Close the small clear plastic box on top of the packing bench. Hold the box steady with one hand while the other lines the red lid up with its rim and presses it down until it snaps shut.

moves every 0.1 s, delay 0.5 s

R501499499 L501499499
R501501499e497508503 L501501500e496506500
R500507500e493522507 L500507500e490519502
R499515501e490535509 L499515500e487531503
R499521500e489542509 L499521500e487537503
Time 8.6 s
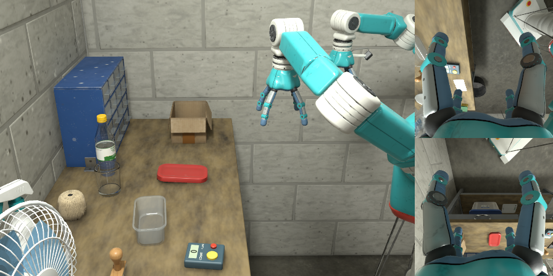C525 R607613587500600500428500431126t500427623i572500623m500572623r428500623e672574614 L546606511500600500572500570126t500573623i573500623m500427623r427500623e566573444

R501525499e488544509 L500525500e487539502
R501526499e490541508 L501525499e489537502
R500522500e492535506 L501522499e491533502
R501519500500500499500e493531504 L501519499e493529503
R501520499e493531504 L501520499e493528503
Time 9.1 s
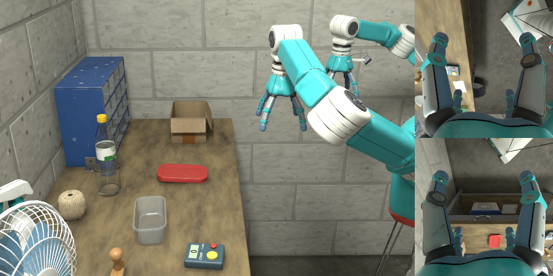C525 R606618588500600500428500431126t500427623i572500623m500572623r428500623e670582617 L546611511500600499572500569126t500573623i573500623m500427623r427500623e562580445

R501518499e493529504 L501518500e494527503
R500517499e494528503 L500517500e495524503
R501517499e494528503 L501517499e497523502
R501519499e494529504 L501519498e498523501
R501517499e496524504 L501517499e498521501
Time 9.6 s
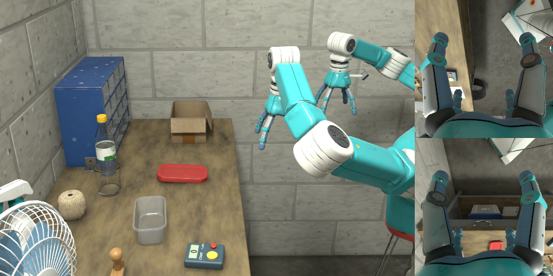C525 R607631588501600500427501431126t500427623i572500623m500572623r428500623e665603621 L546624511500600500572500570126t500573623i573500623m500427623r427500623e557599446

R501511499500500501500e497517502 L502511499e499518502
R502503499 Le500510502
hold
L501499499
hold
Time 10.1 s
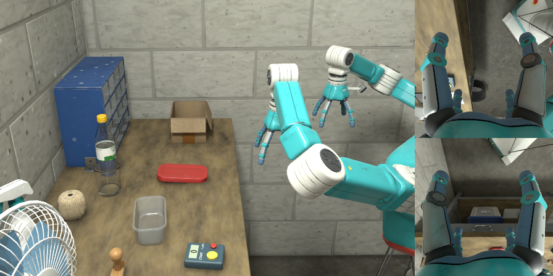C525 R606642588501600500427500431126t500427623i572500623m500572623r428500623e661619622 L546635511500600499572500570126t500573623i573500623m500427623r427500623e555613447

hold
hold
hold
R501499499
hold
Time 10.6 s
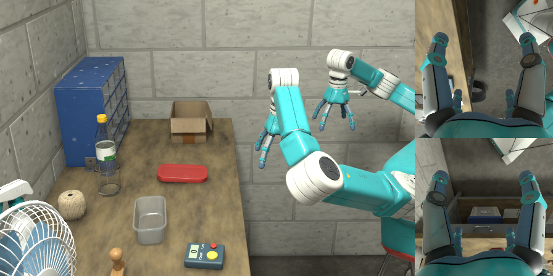C525 R607643587500600500427500431126t500427623i572500623m500572623r428500623e661623623 L546637511500600500572500569126t500573623i573500623m500427623r427500623e554617447

hold
hold
L492504508500498500500
L483510517500496501500
L476516526501494501500
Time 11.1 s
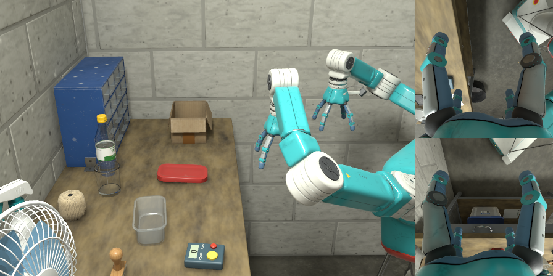C525 R607644587500600500427500431126t500427623i572500623m500572623r428500623e661623623 L546637511500600500572500569126t500573623i573500623m500427623r427500623e554617447

L472519530501492501500
L470520531501492501500
L470521532501492501500
L469521533501492502500
L469521533501492502500e491502532
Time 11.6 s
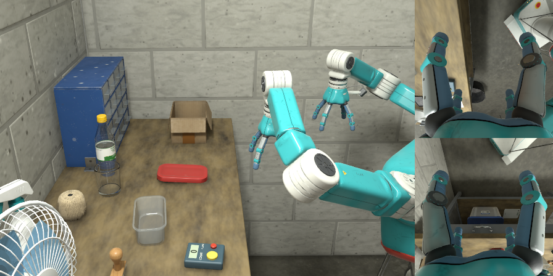C525 R607644587500600500427500431126t500427623i572500623m500572623r428500623e661623623 L541640516500600500569501572126t500573623i573500623m500427623r427500623e553617450

L469520532501492501500
L470520532501492501500
L470521532501492502500
L470521530501493502500
L473520526501494501500
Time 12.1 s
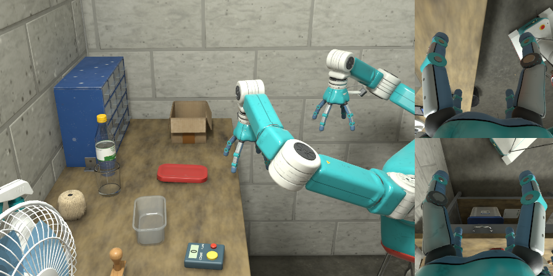C525 R607644587500600500427500431126t500427623i572500623m500572623r428500623e661623623 L525652534498600501557500582126t500573623i573500623m500427623r427500623e547619465

L475520522501495501500
L479519517501497501500
L482517512501498501500
L485515507
L489512505
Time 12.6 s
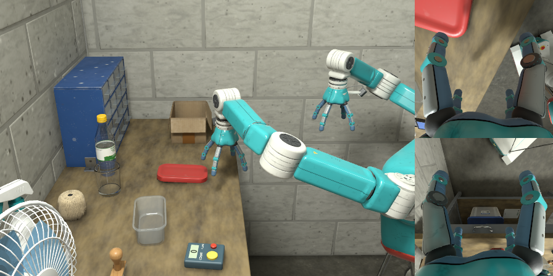C525 R607644587500600500427500431126t500427623i572500623m500572623r428500623e661623623 L509664552496600502545500589126t500573623i573500623m500427623r427500623e544623486

L494506502
L499500500
hold
hold
hold
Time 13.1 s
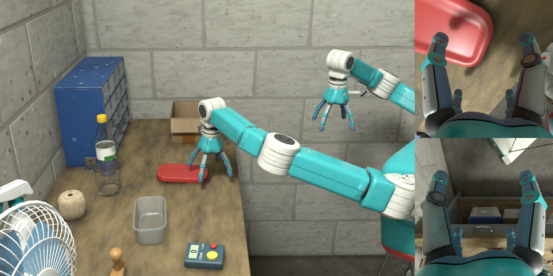C525 R607644587500600500427500431126t500427623i572500623m500572623r428500623e661623623 L499675560496600502541500591126t500573623i573500623m500427623r427500623e545630500

hold
hold
L501497499
hold
hold
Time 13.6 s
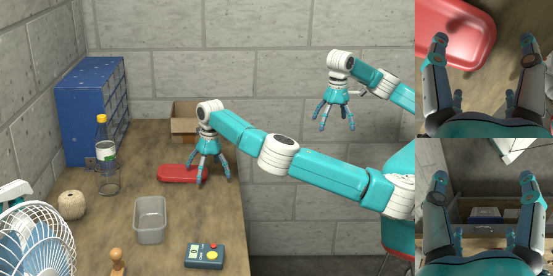C525 R607644587500600500427500431126t500427623i572500623m500572623r428500623e661623623 L498676560495600502541500591126t500573623i573500623m500427623r427500623e545631502

L501498500
hold
hold
L501500499499500499500
L500502499499500497500
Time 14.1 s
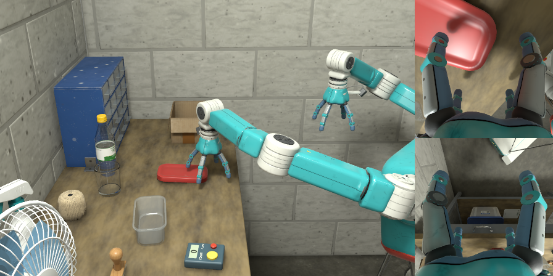C525 R607644587500600500427500431126t500427623i572500623m500572623r428500623e661623623 L498675560495600503541500591126t500573623i573500623m500427623r427500623e545631502

L500503500499500497500
L500502500499500498500
L501501499
L502501495
L505501487
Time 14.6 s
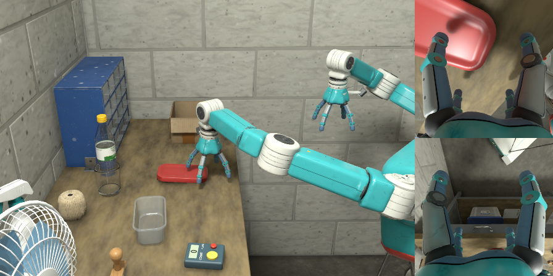C525 R607644587500600500427500431126t500427623i572500623m500572623r428500623e661623623 L498676560496600502541500591126t500573623i573500623m500427623r427500623e545631502

L508500478
L511499472
L512500469
L513500469
L512501470
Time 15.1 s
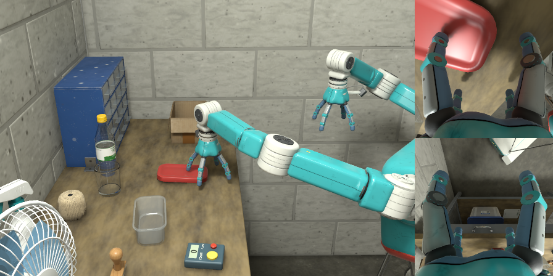C525 R607644587500600500427500431126t500427623i572500623m500572623r428500623e661623623 L499677559499600500541500591126t500573623i573500623m500427623r427500623e545632504

L512501471
L510501474
L508500479
L506500485
hold
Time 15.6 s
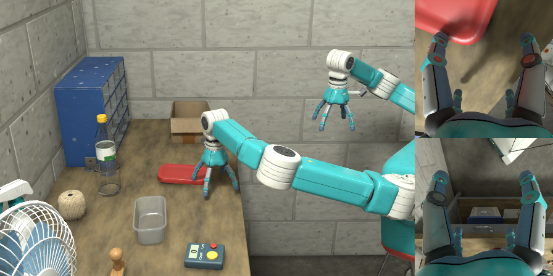C525 R607644587500600500427500431126t500427623i572500623m500572623r428500623e661623623 L504678542499600501541500591126t500573623i573500623m500427623r427500623e542630479

hold
L501498500
hold
Li501500500r499500500
Li507500497r493500497
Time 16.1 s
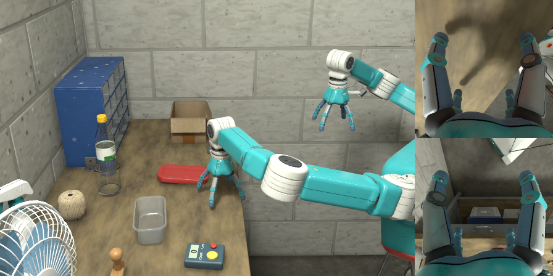C525 R607644587500600500427500431126t500427623i572500623m500572623r428500623e661623623 L508679532499600501541500591126t500573623i573500623m500427623r427500623e543629469

Li513500493r487500493
Li519500488r481500488
hold
Li511500492r488500491
Li507500495
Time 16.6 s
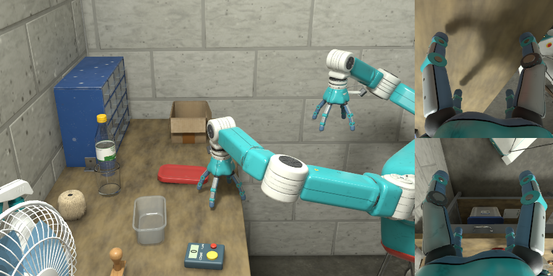C525 R607644587500600500427500431126t500427623i572500623m500572623r428500623e661623623 L508679533499600501541500591126t500573623i574500623m500427623r426500623e543629468

Lr496500497
hold
L498495504500498501500t500495500m500505500
L492486515501494502500
L485481527501491503500t500495500m500505500
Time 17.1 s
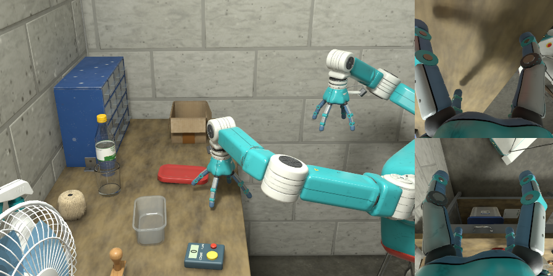C525 R607644587500600500427500431126t500427623i572500623m500572623r428500623e661623623 L508679533499600501541500591126t500573623i595500610m500427623r406500610e543629468

L479483537502487504500t500498501m500503501
L476489543502485505500t500488502i499500500m500518503r502500502
L476494545502484506500t500499501i501500499m500504501r501500500
L478498540502486506500t500491502i500500499m500516502r502500501
L481499533502488505500t500505498i503500497m500492498r499500499
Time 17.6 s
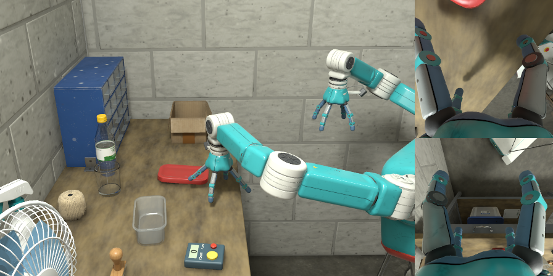C525 R607644587500600500427500431126t500427623i572500623m500572623r428500623e661623623 L505676537498600501536500593123t500568623i595500610m500432623r404500608e542629472

L488499521501492503500r497500497
L495498509i502500498r497500497
Lr497500497
Lm500498499r498500498
Li502500498r498500498
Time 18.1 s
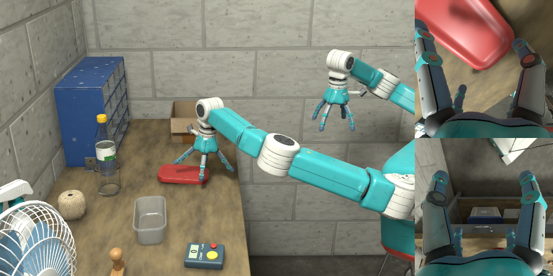C525 R607644587500600500427500431126t500427623i572500623m500572623r428500623e661623623 L494673560488599503510498599103t500560626i593500612m500444626r407500612e544630500

L499503500t500488500i505500495m500506500r496500497
L497513501t500486500m500511500
L496520502t500489500m500511500
L496519501t500494500m500511500
L497512500m500511500
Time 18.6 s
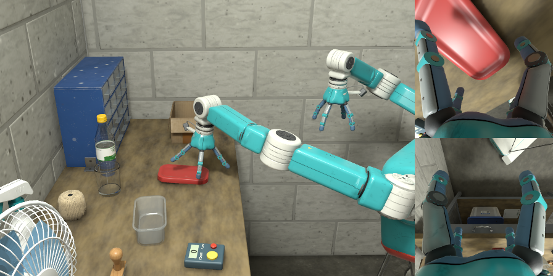C525 R607644587500600500427500431126t500427623i572500623m500572623r428500623e661623623 L491672564486599503505498600118t500566623i591500613m500435624r408500612e547631510

L499506499t500505500i504500497m500503500
Lt500500501i502500498m500509500r501500500
Lt500497501i499500501m500510501r503500502
Lt500488500i496500503m500514500r504500504
L501498500t500486499i495500504m500515499r503500503
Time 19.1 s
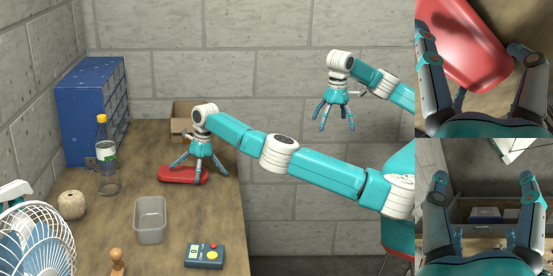C525 R607644587500600500427500431126t500427623i572500623m500572623r428500623e661623623 L489681565486599503505498600094t500554623i592500612m500446623r405500610e547636511

Lt500485499i495500504m500517498r503500502
Li495500504m500519498r503500502
Li494500504m500520498r503500502
Li497500502r502500501
hold
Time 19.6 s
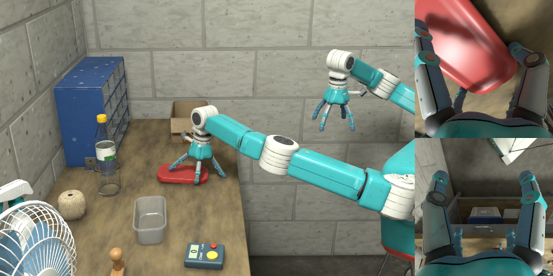C525 R607644587500600500427500431126t500427623i572500623m500572623r428500623e661623623 L489681565486599503505498600093t500555624i592500612m500449623r410500614e547636511

Li497500502
L500499498
L503498489
L508498477500499501500
L511498467500498501500i499500500r499500499
L513498463500497501500
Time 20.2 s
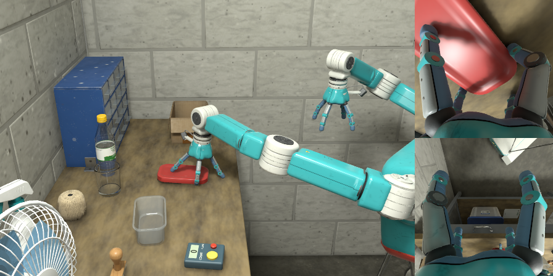C525 R607644587500600500427500431126t500427623i572500623m500572623r428500623e661623623 L489681565487599503505498600092t500554623i585500617m500448623r415500618e547636512

L513499464500497500500e498490452
L513500467500498500500i497500501
L511500474500498500500i496500502
L508500479
L504500488i495500502
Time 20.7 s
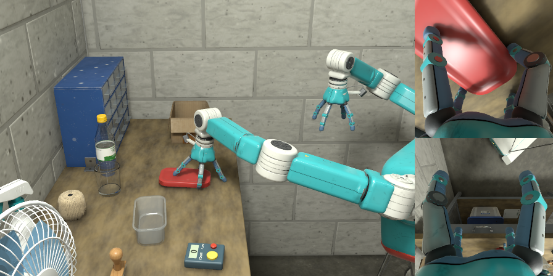C525 R607644587500600500427500431126t500427623i572500623m500572623r428500623e661623623 L492681556486599503504498600092t500554623i582500619m500448623r418500619e543633497

L502500495
hold
hold
Lt500490500i497500502m500516499
L499499500t500496500i499500501m500506500r498500499
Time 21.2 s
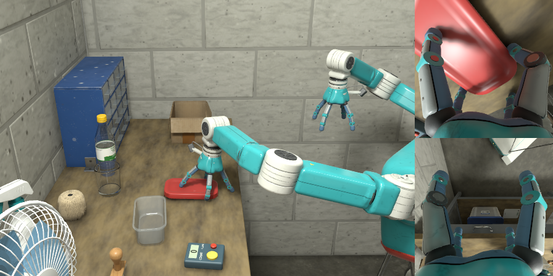C525 R607644587500600500427500431126t500427623i572500623m500572623r428500623e661623623 L497681540486599502499497600092t500554623i580500620m500448623r418500620e542630476

Lt500501500i499500500m500499500r499500500
L500498500t500502500i499500500m500498500
Lt500503500m500497500r501500501
L500497500t500504500m500496500
L500489499t500504500i507500496m500494500r496500497
L499479497500503500500t500502500i510500494r490500493
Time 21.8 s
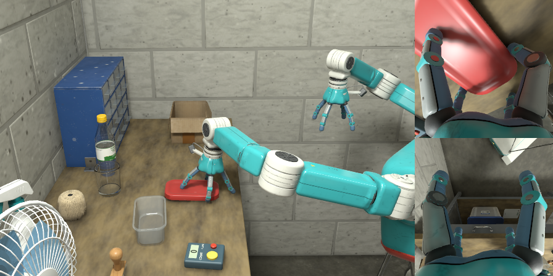C525 R607644587500600500427500431126t500427623i572500623m500572623r428500623e661623623 L497681539486599502499498600093t500555623i579500620m500448623r418500619e542630475

L495472488499511500500i514500492m500497500r492500494
L490470478498519500500i511500493r489500492
L487473472497524499500i508500494
L487476471497526499500r493500494
L487481471497527499500
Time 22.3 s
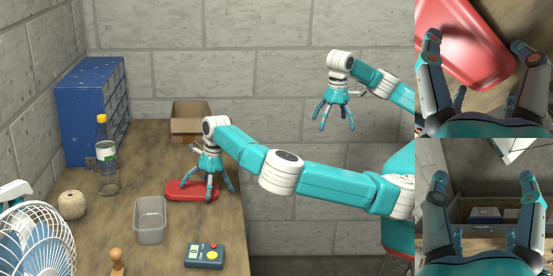C525 R607644587500600500427500431126t500427623i572500623m500572623r428500623e661623623 L497677539486599502501498600105t500560623i584500617m500441623r416500618e542629476

L487486472497528500500i503500497
L487493473497528500500i503500497
L488497474496528499500
L488499475496527499500
L488499476497527499500
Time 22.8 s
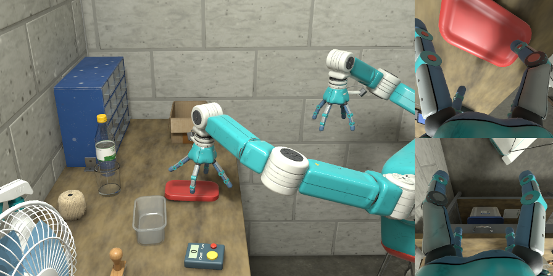C525 R607644587500600500427500431126t500427623i572500623m500572623r428500623e661623623 L491665527488599503538502593106t500560623i594500611m500440623r406500610e543626472

L489500475497527499500
L489500475497527500500
L489499476497526500500
L490499478497525500500
L492499482497521500500
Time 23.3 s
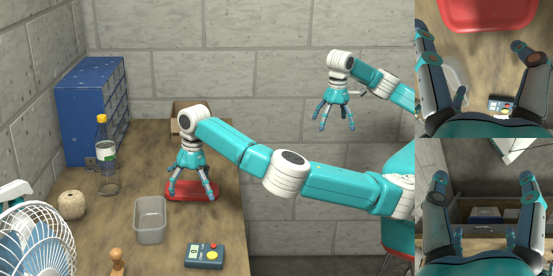C525 R607644587500600500427500431126t500427623i572500623m500572623r428500623e661623623 L482662512491600502581506558106t500560623i593500611m500440623r404500608e543627469

L494499486498515500500
L497499493499508500500
L500499498499503500500
hold
hold
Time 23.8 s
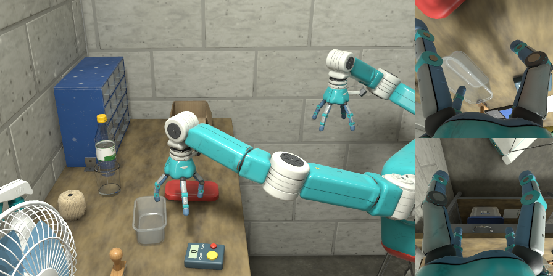C525 R607644587500600500427500431126t500427623i572500623m500572623r428500623e661623623 L477663501492600501598507519106t500560623i593500611m500440623r404500608e543628469

L500510499
L501522498
L501527498
L504525499
L512518503
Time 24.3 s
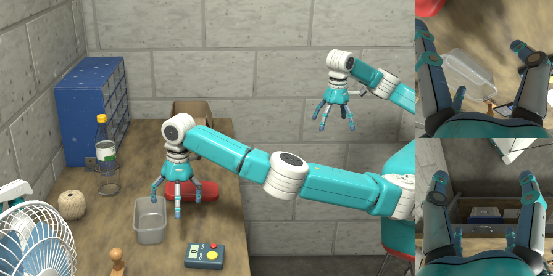C525 R607644587500600500427500431126t500427623i572500623m500572623r428500623e661623623 L475663498493600499599507508106t500560623i593500611m500440623r404500608e543628470

L520511504e506497479
L525504507
L527500509
L527498510
L526498510
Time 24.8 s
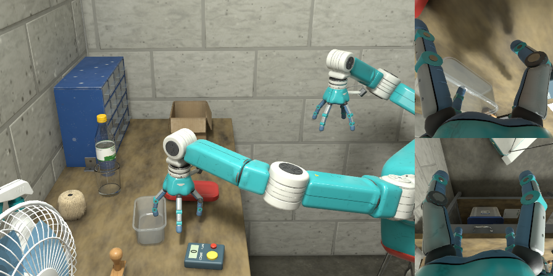C525 R607644587500600500427500431126t500427623i572500623m500572623r428500623e661623623 L476675498493600499599507508106t500560623i593500611m500440623r404500608e543632464

L525498510
L525498510
L521498508
L517498506
L509499503
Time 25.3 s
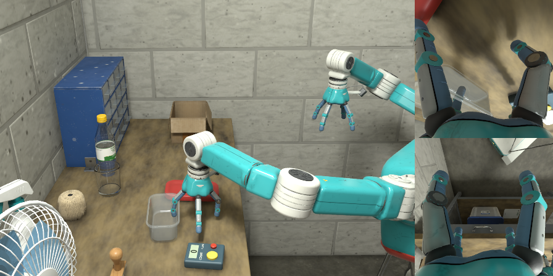C525 R607644587500600500427500431126t500427623i572500623m500572623r428500623e661623623 L490677502492600499599508508107t500560623i593500611m500440623r404500608e546630454

hold
L501499499
hold
L500496499t500504500m500496500
L496486499t500508500m500492500
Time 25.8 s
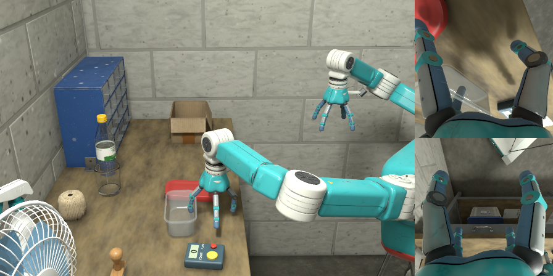C525 R607644587500600500427500431126t500427623i572500623m500572623r428500623e661623623 L501677507493600500599507508107t500560623i593500611m500440623r404500608e549629449

L490475499500501499500m500493500
L483466498500502497500
L477463496501503496500
L470472492501503497500
L464484488500503498500
L466493489500502498500
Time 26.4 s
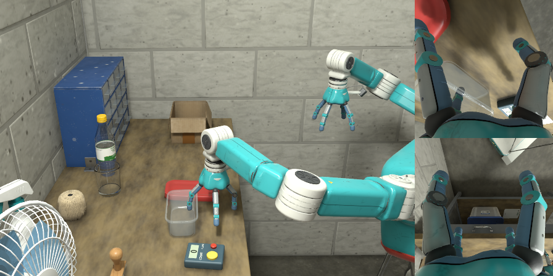C525 R607644587500600500427500431126t500427623i572500623m500572623r428500623e661623623 L500674506493600500599507508117t500565623i593500611m500434623r404500608e548629450

L473496491500502499500
L485497494500501500500
hold
hold
L500498499
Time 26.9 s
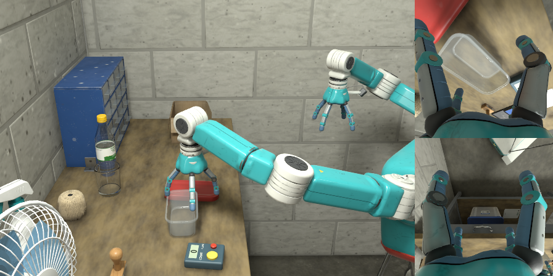C525 R607644587500600500427500431126t500427623i572500623m500572623r428500623e661623623 L484661503499600500600501503122t500568623i593500611m500432623r404500608e544627464

hold
hold
L500508499t500496500i503500497m500504500
L500518498t500488500m500512500
L500521498t500488500m500512500
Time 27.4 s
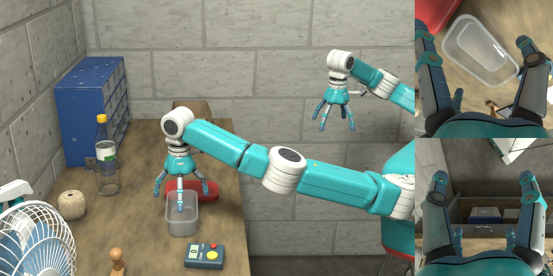C525 R607644587500600500427500431126t500427623i572500623m500572623r428500623e661623623 L479660502500600500600500502122t500568623i593500611m500432623r404500608e543627475

L500519499500499500500t500491500m500512500
L500516500t500495500m500512500
L501513499t500496500m500505500
L501507499t500495500m500505500
Lt500493500m500504500
